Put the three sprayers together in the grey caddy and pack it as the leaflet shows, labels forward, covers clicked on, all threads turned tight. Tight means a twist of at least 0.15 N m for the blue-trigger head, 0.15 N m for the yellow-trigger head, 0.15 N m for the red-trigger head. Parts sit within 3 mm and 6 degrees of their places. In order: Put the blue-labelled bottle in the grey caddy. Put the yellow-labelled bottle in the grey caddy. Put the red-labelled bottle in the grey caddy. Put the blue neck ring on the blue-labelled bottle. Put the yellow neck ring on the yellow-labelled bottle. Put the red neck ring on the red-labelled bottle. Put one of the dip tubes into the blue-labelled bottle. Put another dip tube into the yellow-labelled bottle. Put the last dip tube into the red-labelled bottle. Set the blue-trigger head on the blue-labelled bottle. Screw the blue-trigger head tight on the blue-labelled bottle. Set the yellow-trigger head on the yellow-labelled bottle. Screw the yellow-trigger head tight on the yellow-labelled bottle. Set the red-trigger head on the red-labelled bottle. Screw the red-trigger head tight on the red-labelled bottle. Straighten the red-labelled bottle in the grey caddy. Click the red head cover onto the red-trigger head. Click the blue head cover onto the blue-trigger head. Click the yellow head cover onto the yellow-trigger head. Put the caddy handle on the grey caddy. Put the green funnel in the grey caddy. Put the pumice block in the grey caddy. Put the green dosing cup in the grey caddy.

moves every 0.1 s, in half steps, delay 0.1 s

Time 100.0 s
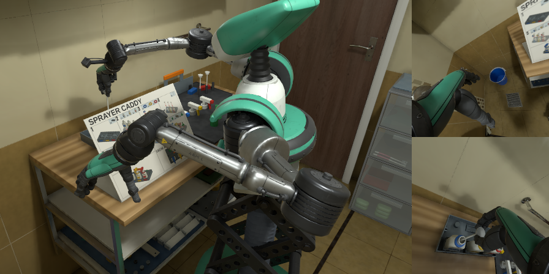C531 R411639551496600506441493580013t515534623i523560625m506562625r490543556l478541551e499595576 L454629397499600500596501473096t515512623i521394624m504394625r488393622l472396602e554603364

R500550500e500518504
R502550501e497512501
R500548500e497516501
R500550500
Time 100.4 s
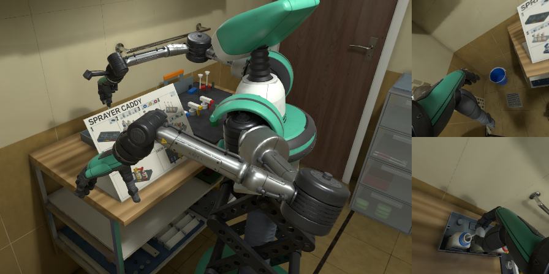C531 R411650551497600506441493580013t515534623i523560625m506562625r490543556l478541551e498599577 L454629397499600500596501473096t515512623i521394624m504394625r488393622l472396602e554602364

R500550500
R500548500
R502542501
R502530501
